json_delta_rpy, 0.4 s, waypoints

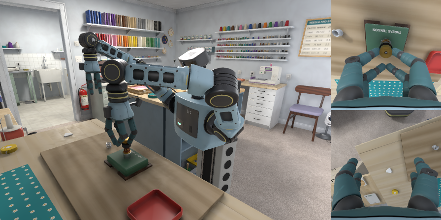R 521 -204 209, 0 0 -100, 0 100 0, 112, tips 19 -66 131, 19 66 131, -19 66 131, -19 -66 131. L 499 192 110, 0 0 -100, -38 93 0, 20, tips 18 18 131, 19 -18 131, -19 -7 127, -19 8 127. Base. Camera 618 721 384, -44 -84 -31, -89 46 1

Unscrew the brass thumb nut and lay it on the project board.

{"right": {"position": {"x": 0.3, "y": -0.1, "z": -0.2}, "rotation": {"roll": 0.0, "pitch": -0.1, "yaw": 0.0}}, "left": {"position": {"x": -1.1, "y": 2.9, "z": 0.5}, "rotation": {"roll": -0.1, "pitch": 0.1, "yaw": 13.2}, "grip": 0.05, "thumb": {"thumb_x": 0.1, "thumb_y": -8.8, "thumb_z": -2.9}, "index": {"index_x": 0.0, "index_y": 13.7, "index_z": -4.9}, "middle": {"middle_x": 0.0, "middle_y": 0.9, "middle_z": -0.3}, "ring": {"ring_x": 0.0, "ring_y": -0.9, "ring_z": -0.3}}}
